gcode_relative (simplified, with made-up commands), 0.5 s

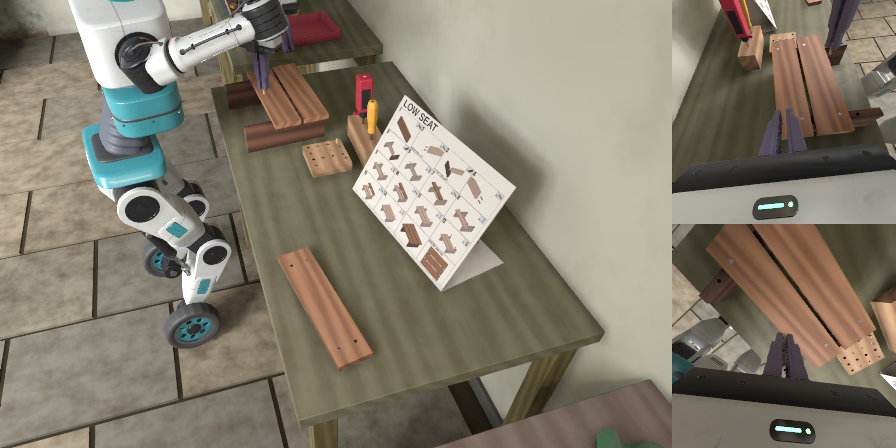R 387 -70 162, 0 -1 -100, 58 -81 0, 6. L 542 101 169, -6 -70 -71, -100 8 0, 9. Base. Camera -66 -1475 998, 32 64 -70, 90 -44 0

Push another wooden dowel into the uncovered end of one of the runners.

T1 G91 G1 X-18.4 Y116.6 Z-13.2 A0.0 B0.0 C0.0 S0.0
T2 G91 G1 X0.0 Y0.0 Z0.0 A0.0 B0.0 C0.0 S9.8
